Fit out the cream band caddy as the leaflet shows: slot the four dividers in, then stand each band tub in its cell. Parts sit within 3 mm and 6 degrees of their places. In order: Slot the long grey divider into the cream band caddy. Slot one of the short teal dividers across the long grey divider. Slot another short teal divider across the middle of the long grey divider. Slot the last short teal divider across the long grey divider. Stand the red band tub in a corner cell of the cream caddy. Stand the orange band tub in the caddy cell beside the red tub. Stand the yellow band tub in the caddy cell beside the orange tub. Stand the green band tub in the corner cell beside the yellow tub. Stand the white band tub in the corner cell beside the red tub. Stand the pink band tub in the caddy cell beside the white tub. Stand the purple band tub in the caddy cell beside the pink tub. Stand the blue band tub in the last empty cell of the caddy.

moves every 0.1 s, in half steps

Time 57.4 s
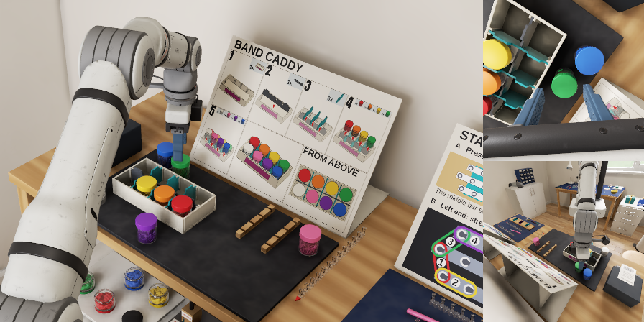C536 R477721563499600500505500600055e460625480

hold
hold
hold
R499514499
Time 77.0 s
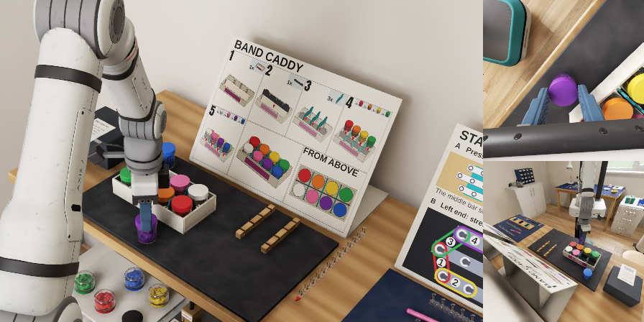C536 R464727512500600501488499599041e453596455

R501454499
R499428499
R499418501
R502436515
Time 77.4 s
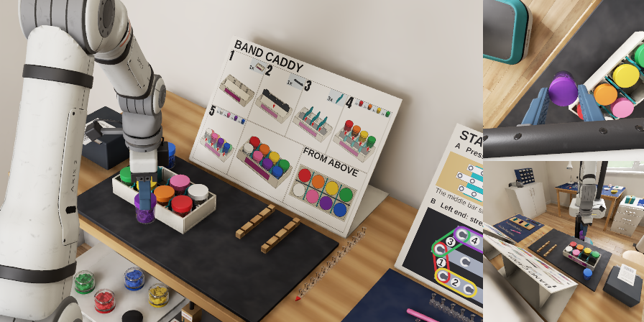C536 R464715512500600501488499599041e452590447

R506466535
R508488562
R511492583
R513494593
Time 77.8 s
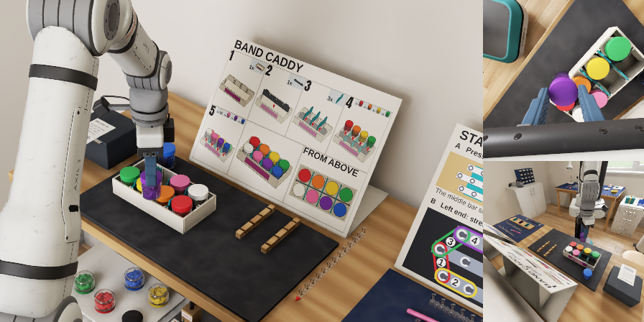C536 R465709524500600500488500599041e452593452

R513498593
R513504593
R511510589
R510514572
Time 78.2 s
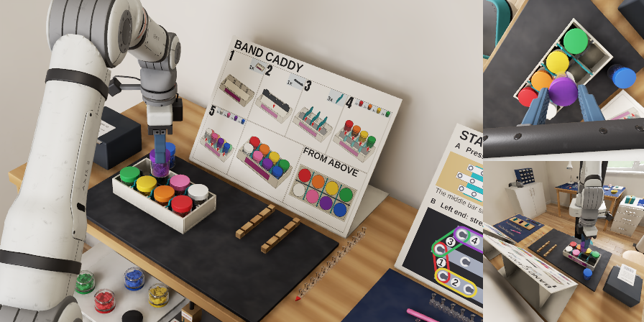C536 R468710545500600500488500599041e454604464

R506514549
R502508524
hold
hold
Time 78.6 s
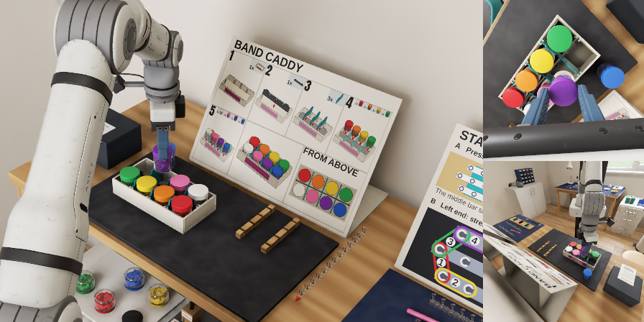C536 R468712550500600501488499599041e455609469

hold
R500510500
R500522500
R499534499
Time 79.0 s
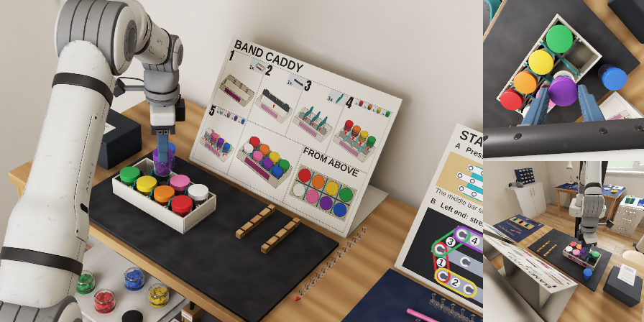C536 R468714550500600501488499599041e455610469

R499540499
R500544500
R501544501
R500536500
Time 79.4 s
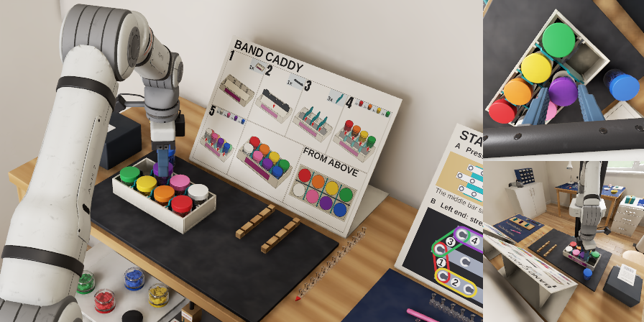C536 R468724550500600501488499599041e456614473

R500522500500500500510
R499510499500500500505
hold
hold
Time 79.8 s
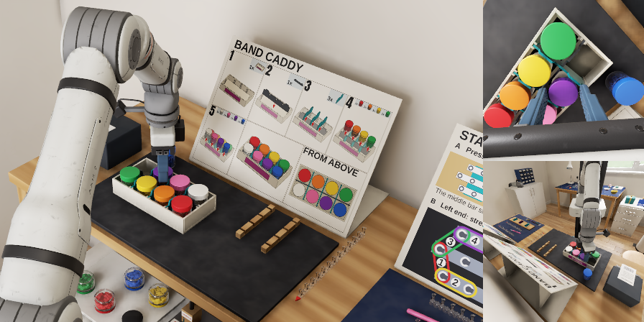C536 R468726550500600501488499599046e456615474

hold
hold
R500484500
R501468501500500500509
R501464514
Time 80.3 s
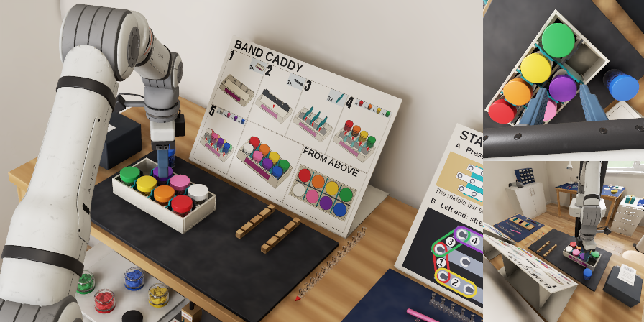C536 R468722550500600501488499599046e456614473

R500472530
R498482552
R499488569
R499496578
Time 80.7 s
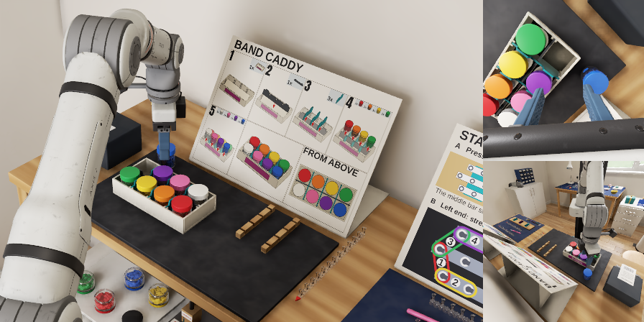C536 R468719562500600501488499599055e455620477

R499504575
R498512561
R499516543
R500510521
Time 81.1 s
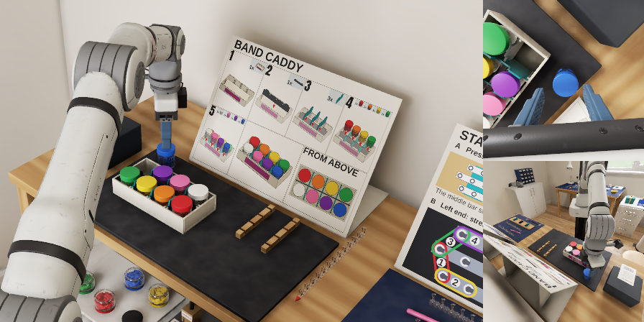C536 R468721573500600500488500599055e455634485

hold
hold
R500500500
hold
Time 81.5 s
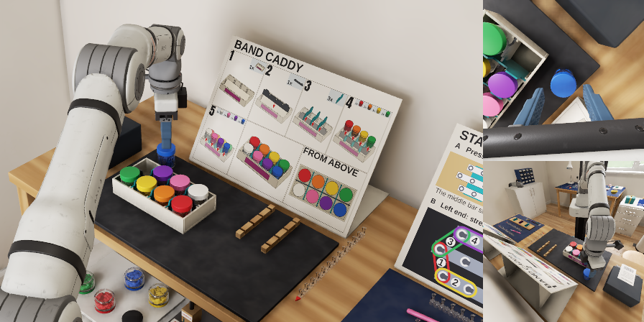C536 R468721574500600501488499599055e455635485

R500508500
R500520500
R500530500
R500526500
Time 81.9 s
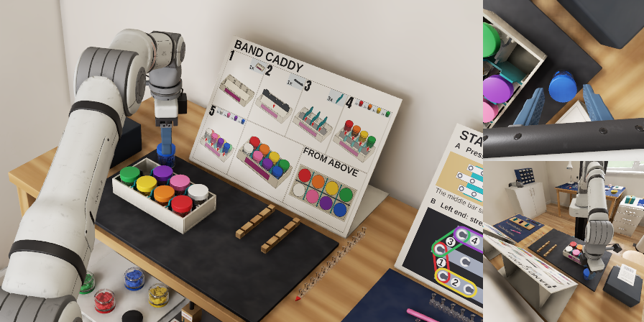C536 R468725574500600501488499599055e456637486

R499516499500500500477
R499508499
hold
hold
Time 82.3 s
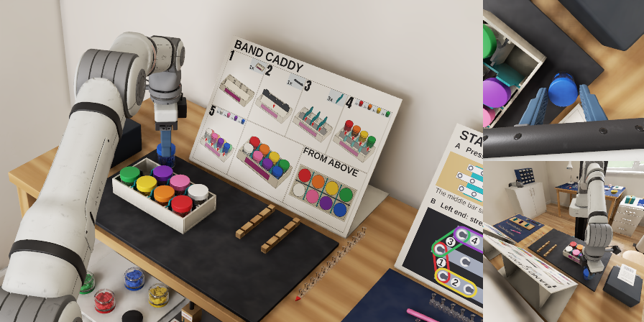C536 R468727574500600501488499599042e456638487

hold
hold
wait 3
R500478500
R501452499
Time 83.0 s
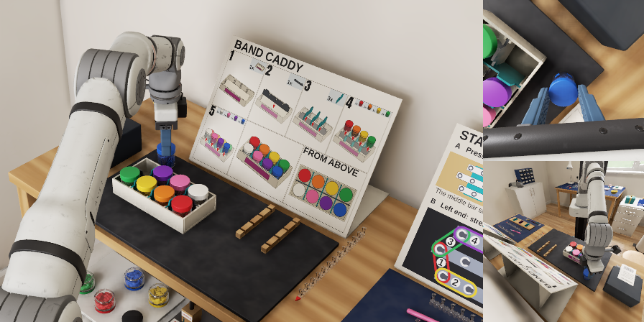C536 R468727574500600501488499599041e456637486

R501426499
R498418493
R483434468
R466462439
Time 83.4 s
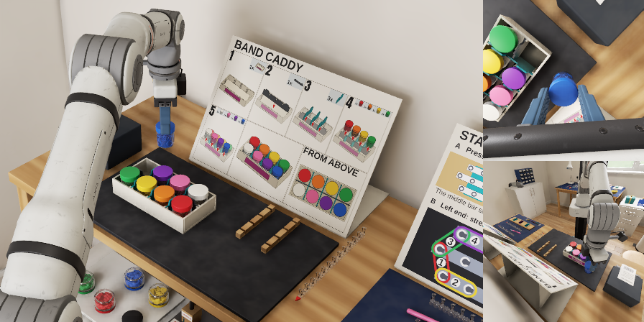C536 R467711571500600501488499599041e455628482

R457492423
R460514425
R475516453
R489506482
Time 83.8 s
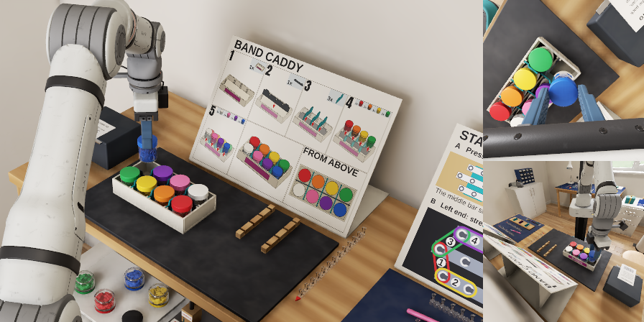C536 R459712557500600501488499599041e451614473

hold
hold
R499510501
R499522501
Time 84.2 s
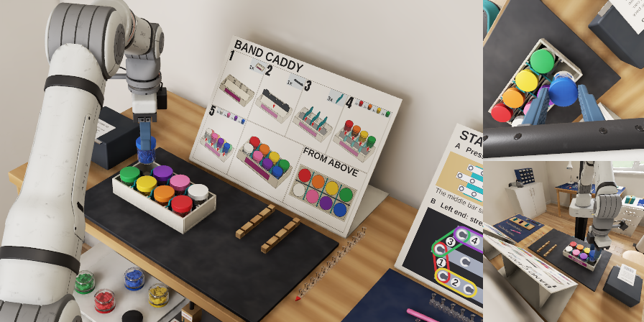C536 R459712557500600501488499599041e450614473

R499534501
R500540500
R499546499
R500544500
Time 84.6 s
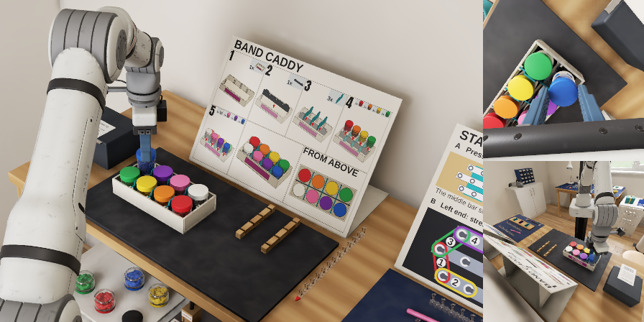C536 R459721557500600501488499599041e451617476

R500534500
R500522500500500500510
R501510499500500500505
hold
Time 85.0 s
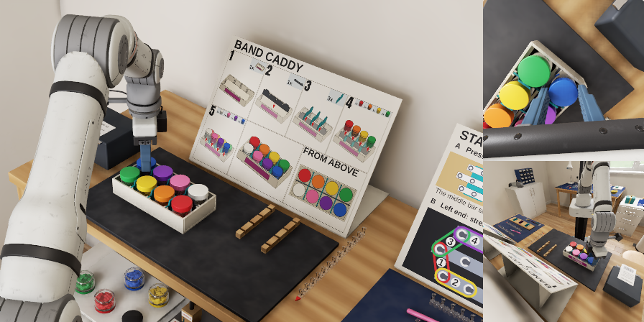C536 R459726557500600501488499599041e451620478

hold
hold
hold
R499484499
R499464499500500500525
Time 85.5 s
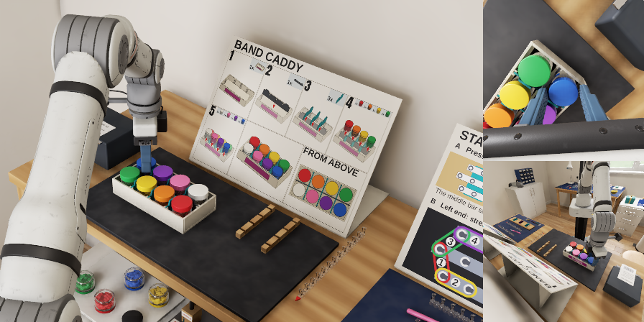C536 R459726557499600500488499599046e451620477

R490444499
R480432498
R466426496
R459428495
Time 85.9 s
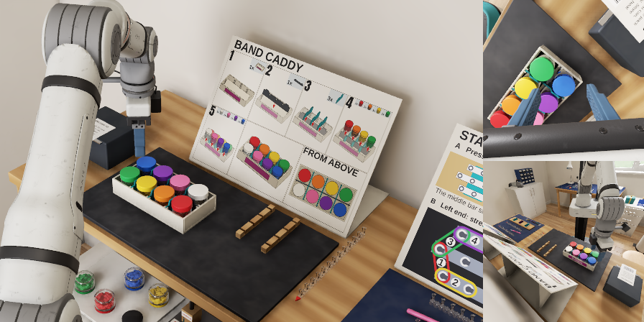C536 R456714557499600501488499599065e448613473

R462446495
R474466495
R487484499
hold
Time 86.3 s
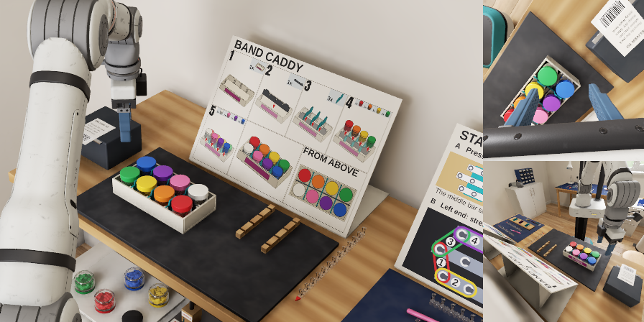C536 R449704556500600501488499599071e445609470

hold
hold
hold
hold
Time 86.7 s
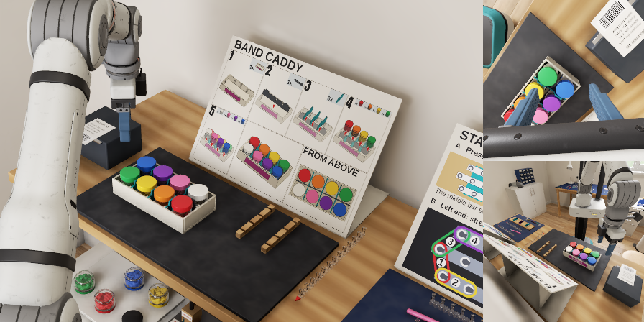C536 R449704556499600501488499599071e445609470

hold
hold
hold
hold
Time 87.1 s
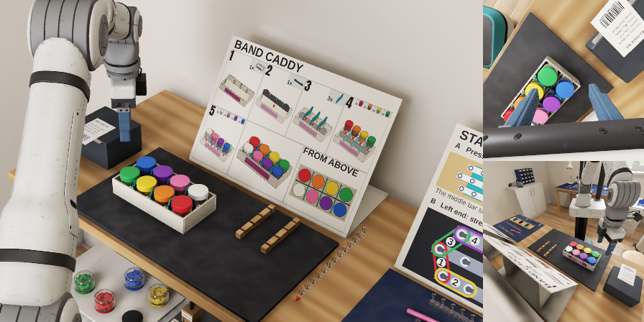C536 R449704556499600501488499599071e445609470

done
